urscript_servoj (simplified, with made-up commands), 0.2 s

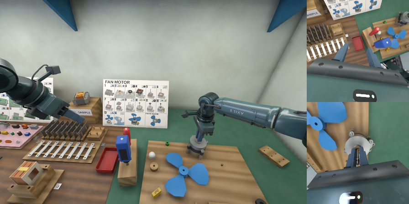R joints 83 31 -97 72 -92 78 -54, 556 -193 108, 1 -1 -100, 100 10 1, 11. L joints 127 78 -115 121 95 -66 13, 443 289 313, 44 -26 -86, -50 -86 0, 56. Torso joints 437. Base. Camera 115 5 586, 84 4 -54, 5 -100 0
right: servoj([1.4527, 0.5391, -1.6990, 1.2501, -1.6141, 1.3606, -0.9463])
right: rq_move(230)
left: servoj([2.2160, 1.3579, -2.0042, 2.1183, 1.6651, -1.1544, 0.2346])
left: rq_move(125)
set_torso([0.437])
set_base([0.000, 0.000, 0.0000])

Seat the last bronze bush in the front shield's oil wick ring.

right: servoj([1.4194, 0.5223, -1.7097, 1.2114, -1.6211, 1.3314, -0.9660])
left: servoj([2.2125, 1.3435, -2.0047, 2.1040, 1.6707, -1.1523, 0.2328])
set_torso([0.436])
set_base([0.000, 0.000, 0.0003])
